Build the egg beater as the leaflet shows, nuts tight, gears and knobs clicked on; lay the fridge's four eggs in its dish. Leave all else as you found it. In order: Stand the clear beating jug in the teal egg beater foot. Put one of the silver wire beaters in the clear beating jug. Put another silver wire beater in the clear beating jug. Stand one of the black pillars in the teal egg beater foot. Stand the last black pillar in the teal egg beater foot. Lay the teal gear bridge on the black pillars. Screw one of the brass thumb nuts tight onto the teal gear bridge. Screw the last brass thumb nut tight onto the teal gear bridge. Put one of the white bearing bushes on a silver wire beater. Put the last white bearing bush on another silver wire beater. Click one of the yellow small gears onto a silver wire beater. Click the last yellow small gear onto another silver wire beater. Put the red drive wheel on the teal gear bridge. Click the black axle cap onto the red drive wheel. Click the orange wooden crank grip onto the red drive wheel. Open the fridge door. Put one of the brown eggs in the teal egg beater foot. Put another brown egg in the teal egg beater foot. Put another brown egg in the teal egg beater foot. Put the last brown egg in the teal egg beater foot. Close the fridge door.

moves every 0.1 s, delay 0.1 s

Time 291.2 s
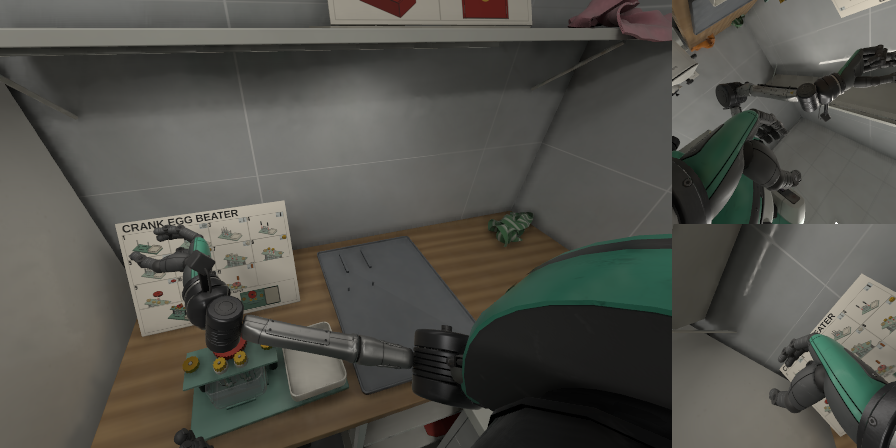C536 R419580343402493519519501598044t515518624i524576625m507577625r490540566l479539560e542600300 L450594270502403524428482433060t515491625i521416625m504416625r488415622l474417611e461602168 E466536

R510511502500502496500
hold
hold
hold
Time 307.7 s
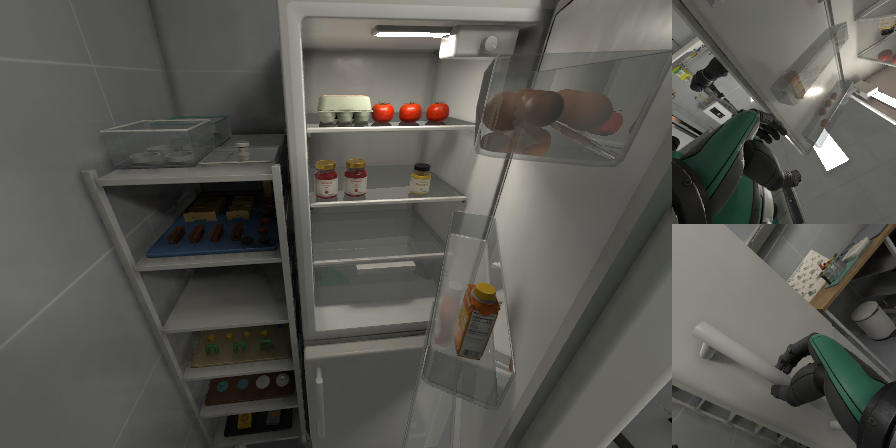C528 R577622287416500554554501584020t514525626i523557624m506562625r490542558l478541552e629546233 L481597290515403519403482484060t515491625i521416625m504416625r488415622l474417611e434605200 E500528

R556500499t502517497r500500502l501500502
R557500502500503500500t502521496r500500502
R557501504t502523495r500500502l501500502
R557501505t501520495r500500502l500500502
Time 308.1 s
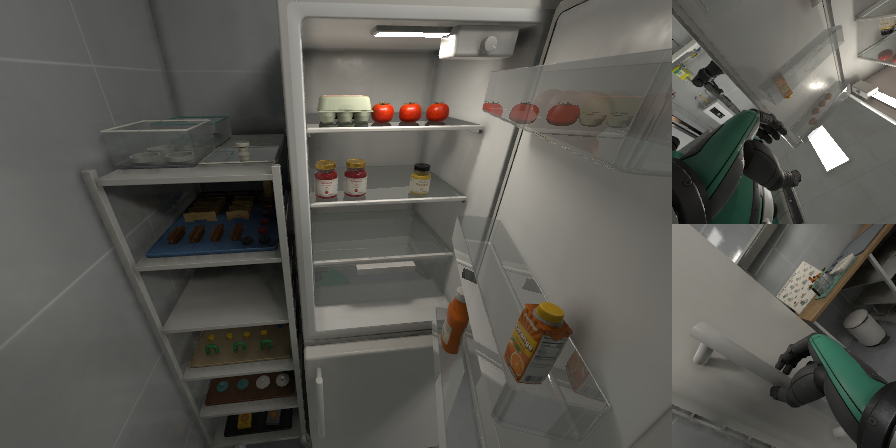C528 R602622284417500555555500583021t515525626i523560625m506561625r490540564l479539558e629543234 L481597290515403519403482484060t515491625i521416625m504416625r488415622l474417611e434605200 E500528

R556501506501502500500t501514496
R555500509501503500500
R554500512t500513497
R551501515500503500500t500513497r499499502
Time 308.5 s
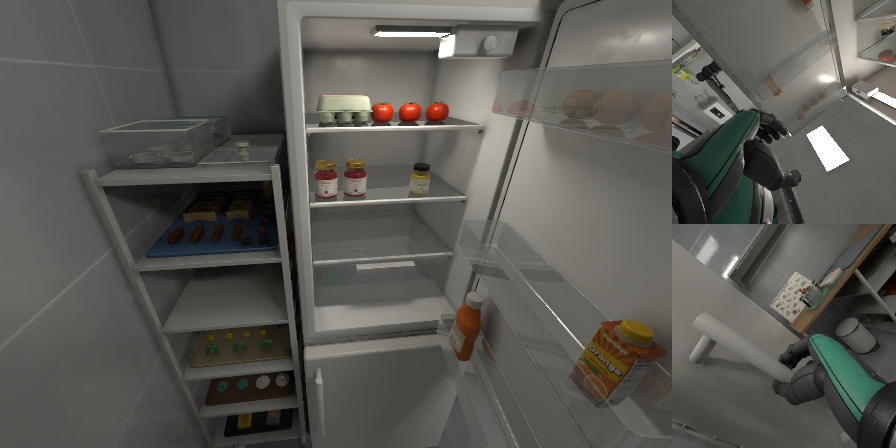C528 R625622284418500557557500582012t516533624i523560625m506561625r490541565l479539560e629546233 L481597290515403519403482484060t515491625i521416625m504416625r488415622l474417611e433605200 E500528

R545501515
R532501513t500514497
R516500510
Rr500498501
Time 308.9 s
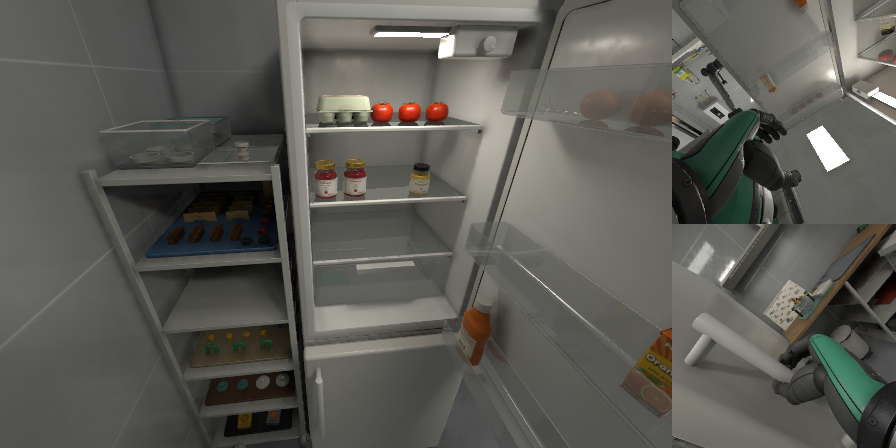C528 R643622288419501558558500581013t516532624i523560625m506561625r489541566l478539560e628554230 L481597290515403519403482484060t515491625i521416625m504416625r488415622l474417611e433605200 E500528

Rt500514496r501498501
hold
Rt500515496
hold
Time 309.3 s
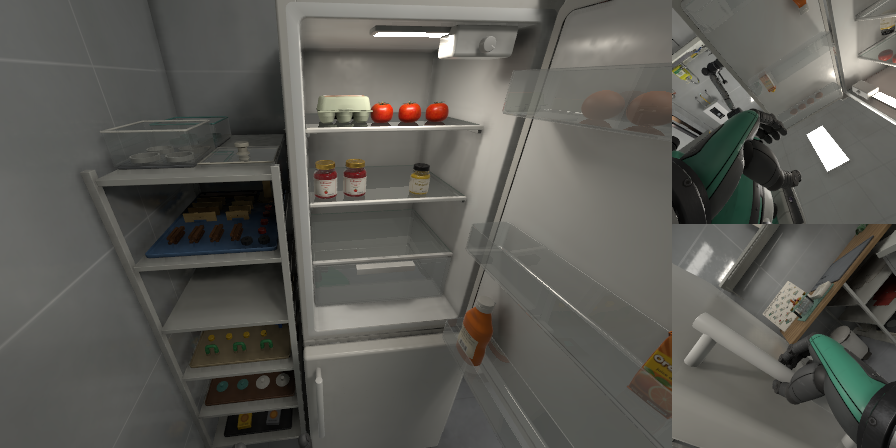C528 R644622288419501558558500581013t515532624i523560625m506561625r490540566l478539560e627554230 L481597290515403519403482484060t515491625i521416625m504416625r488415622l474417611e433605200 E500528

hold
hold
Rt499513497r500499502
hold
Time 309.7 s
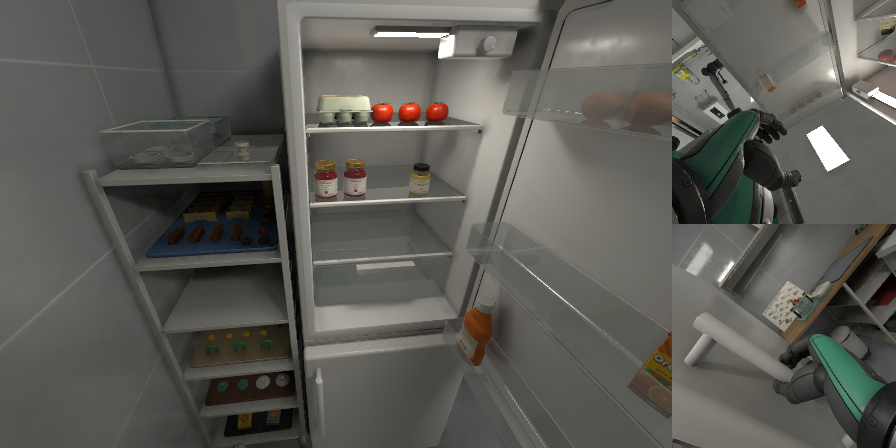C528 R644622288419501559559500581012t515533624i523560625m506561625r490540565l479539560e627554230 L481597290515403519403482484060t515491625i521416625m504416625r488415622l474417611e433605200 E500528

hold
hold
hold
hold
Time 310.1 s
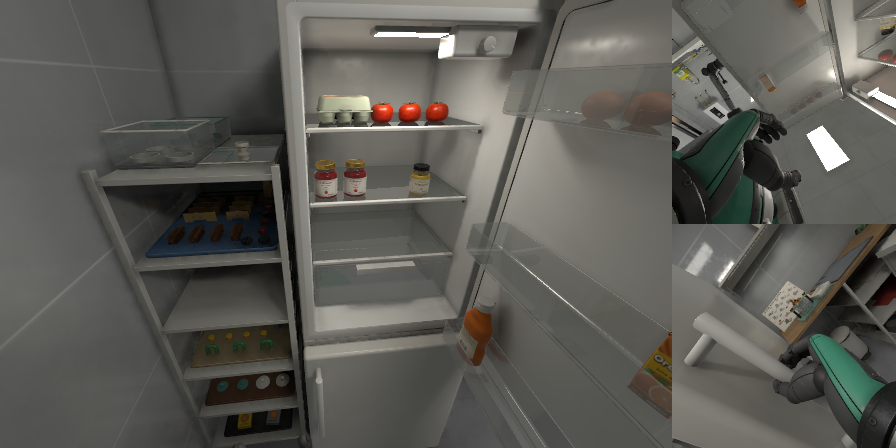C528 R644622288419501559559500581013t515533625i523560625m506561625r490540565l479539560e627554230 L481597290515403519403482484060t515491625i521416625m504416625r488415622l474417611e433605200 E500528

hold
Rt500514496
Rr500500502
hold
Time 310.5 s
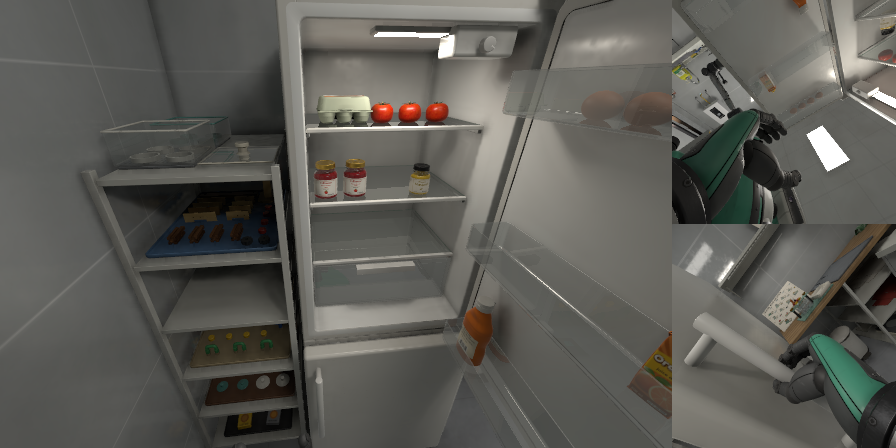C528 R644622288419501559559500581013t515533625i523560625m506561625r490540565l479539560e627554230 L481597290515403519403482484060t515491625i521416625m504416625r488415622l474417611e433605200 E500528

hold
Rr500499503
hold
Rt499513496
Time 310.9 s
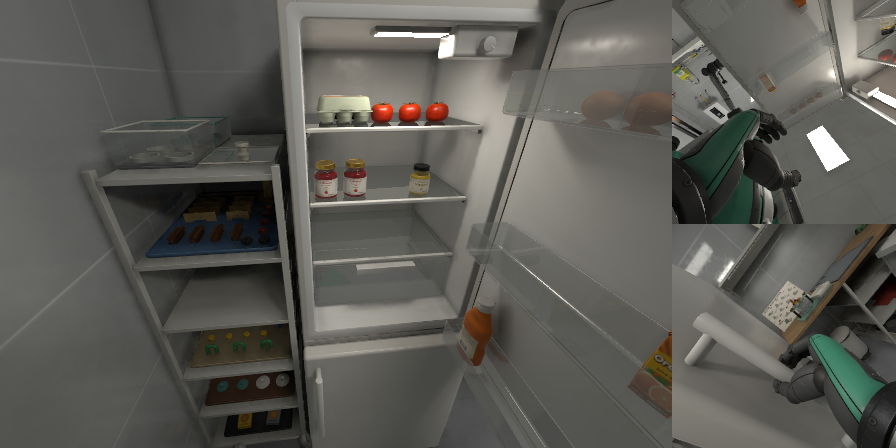C528 R644622288419501559559500581012t515533624i523560625m506561625r490540565l479539560e628554230 L481597290515403519403482484060t515491625i521416625m504416625r488415622l474417611e433605200 E500528

hold
Rt499512496
hold
Rr500500503
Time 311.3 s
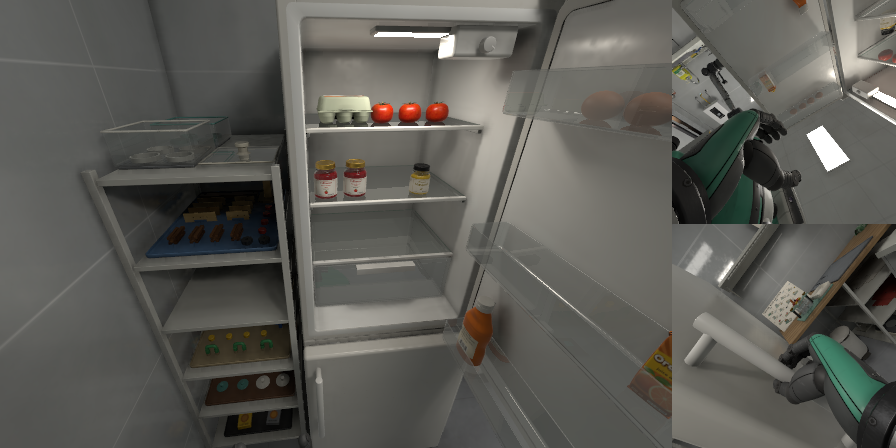C528 R644622288419501559559500581012t515534624i523560625m506561625r490540566l479539560e628554230 L481597290515403519403482484060t515491625i521416625m504416625r488415622l474417611e433605200 E500528

hold
Rt499511497
hold
Rt499511498
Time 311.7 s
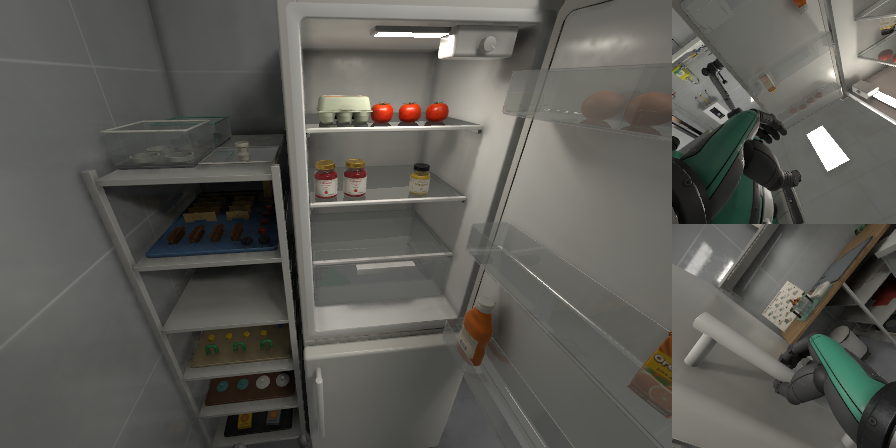C528 R644622288419501559559500581012t515534624i523560625m506561625r490540566l479539560e628554230 L481597290515403519403482484060t515491625i521416625m504416625r488415622l474417611e433605200 E500528

hold
hold
hold
R498500505t500510497i500502500m500502500
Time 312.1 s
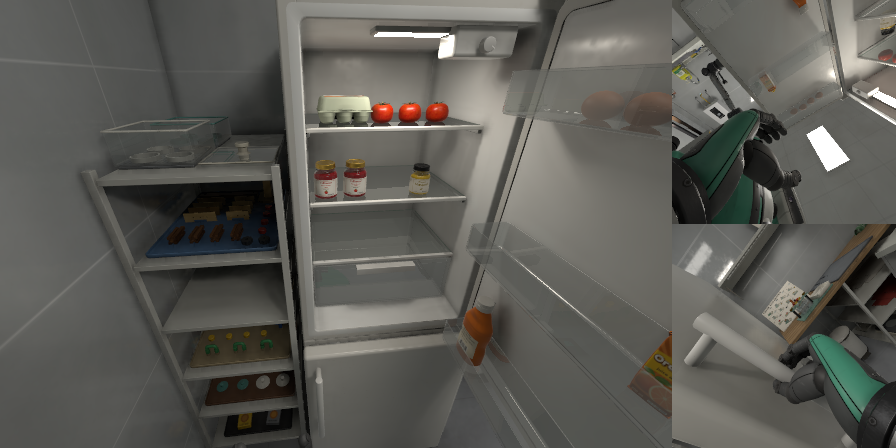C528 R644622288419501559559500581013t515533625i523560625m506561625r490540566l479539560e628554230 L481597290515403519403482484060t515491625i521416625m504416625r488415622l474417611e433605200 E500528

R499500504501500500500t499503498i500508500m500508500
Rt499497499i500512500m500511500
Rt499495499i500509500
Rt499494499
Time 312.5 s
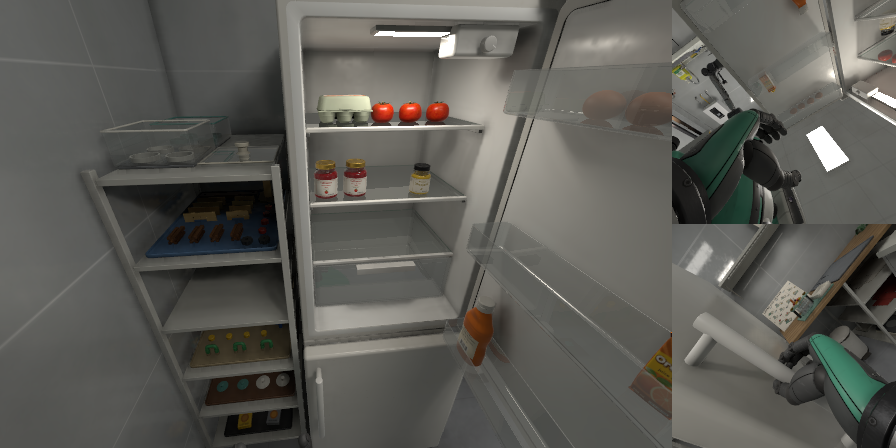C528 R644622287419501558558500581021t515532624i523568625m506568625r490539566l479539560e628554230 L481597290515403519403482484060t515491625i521416625m504416625r488415622l474417611e433605200 E500528

R498500503500500500500t500494500r499501502
Rt500495500
R501500499t501496500
R508500493t501497501
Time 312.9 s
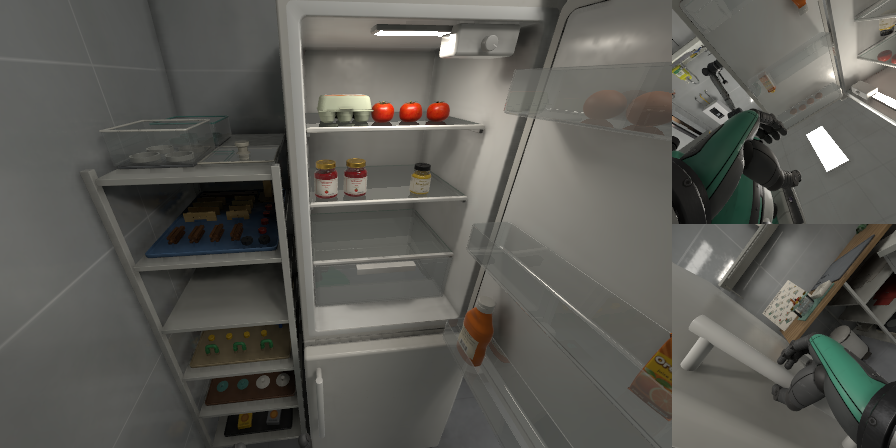C528 R644622288419501558558500581033t514524623i523572625m506572625r490540568l479539560e628554230 L481597290515403519403482484060t515491625i521416625m504416625r488415622l474417611e433605199 E500528

R514500487r501500499
R511500489r501500498
hold
Rt500501500r500500499
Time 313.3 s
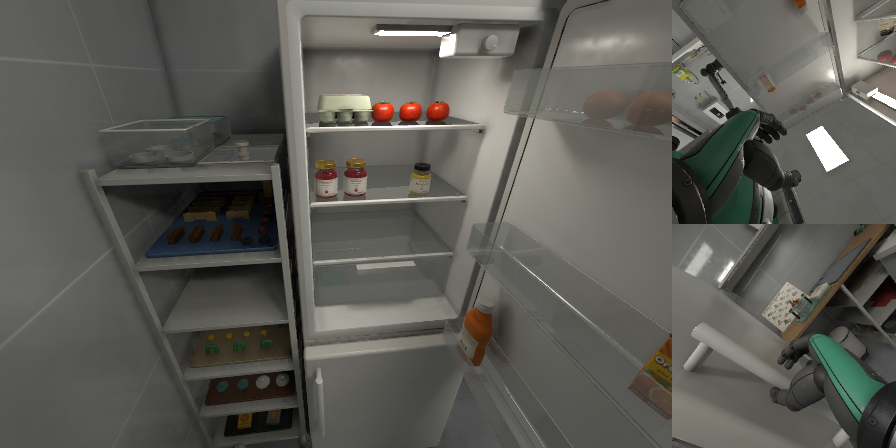C528 R648622284419501558558500581037t515520624i523572625m506572625r490540567l478539560e627556228 L481597290515403519403482484060t515491625i521416625m504416625r488415622l474417611e433605199 E500528

hold
hold
Rt500502500
hold
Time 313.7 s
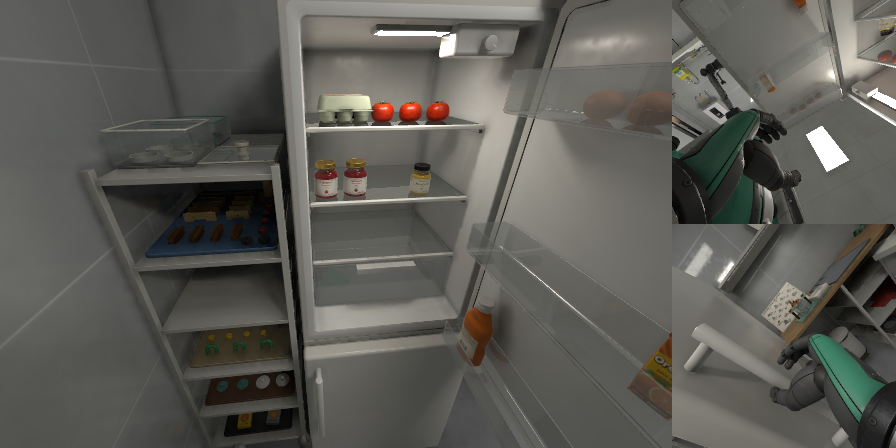C528 R648622284419501558558500581036t515520625i523572625m506572625r490540566l479539560e627556228 L481597290515403519403482484060t515491625i521416625m504416625r488415622l474417611e433605199 E500528

B499498498
B496494494
B493489488
B489484483
